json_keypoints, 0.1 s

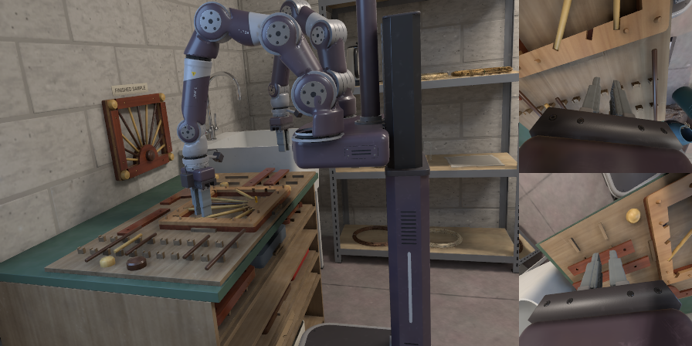R 285 -330 156, -1 1 -100, 29 96 1, 17. L 384 225 92, 0 -1 -100, -87 50 -1, 21. Base. Camera -120 1217 435, 31 -92 -22, -95 -29 -10
{"right": {"points": [286.1, -330.9, 276.2, 279.8, -347.4, 156.0, 290.6, -311.6, 156.3]}, "left": {"points": [383.6, 226.4, 212.1, 366.0, 235.1, 91.9, 401.9, 214.5, 92.3]}, "base": [0.0, 0.0, 0.000]}

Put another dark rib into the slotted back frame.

{"right": {"points": [286.1, -330.7, 276.2, 279.8, -347.4, 156.1, 290.6, -311.6, 156.4]}, "left": {"points": [374.7, 285.1, 211.4, 355.3, 290.3, 91.3, 395.4, 280.1, 91.5]}, "base": [-0.1, 0.0, 0.000]}
